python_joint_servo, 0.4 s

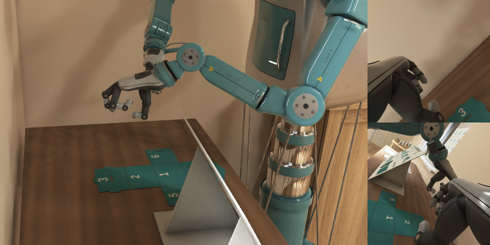R joints 80 37 -107 102 46 -8 35, 465 0 175, 10 40 -91, 46 79 40, 20, tips 17 22 107, 17 71 107, 6 44 75. L joints 30 13 -25 99 9 -63 19, 584 125 174, 27 -9 -96, -94 18 -29, 26, tips 16 -18 106, 16 -75 107, 6 -44 74. Torso joints 355. Base. Camera 830 1206 633, -32 -86 -39, -94 33 5
right.servo_j([1.403, 0.642, -1.860, 1.775, 0.806, -0.140, 0.609])
right.gripper.move(0.020)
right.move_thumb(0.017, 0.022, 0.107)
right.move_index(0.017, 0.071, 0.107)
right.move_middle(0.006, 0.044, 0.075)
left.servo_j([0.523, 0.222, -0.441, 1.723, 0.148, -1.107, 0.335])
left.gripper.move(0.026)
left.move_thumb(0.016, -0.018, 0.106)
left.move_index(0.016, -0.075, 0.107)
left.move_middle(0.006, -0.044, 0.074)
torso.move(0.355)
base.move(0.000, 0.000, 0.000)

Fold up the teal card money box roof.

right.servo_j([1.600, 0.462, -2.087, 1.702, 0.895, -0.091, 0.564])
right.move_thumb(0.017, 0.023, 0.106)
right.move_index(0.017, 0.072, 0.107)
left.servo_j([0.562, 0.205, -0.461, 1.637, 0.131, -1.061, 0.318])
left.gripper.move(0.027)
